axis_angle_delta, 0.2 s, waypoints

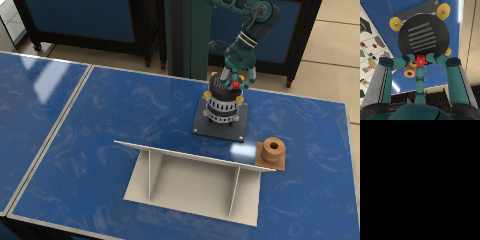R 56 558 213, 0 0 -100, -100 4 0, 28, tips 0 -22 152, 21 12 152, -18 11 151. Base. Camera 614 1116 981, -33 -53 -78, -84 54 -1

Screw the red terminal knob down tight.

position: 0.0 -0.1 -0.1; rotation: 0.00 0.00 1.00 13.5; gripper: 2.7; thumb: 0.0 0.0 0.0; index: -0.1 -0.1 0.0; middle: 0.0 0.0 0.0
base: 0.0 0.0 0.0
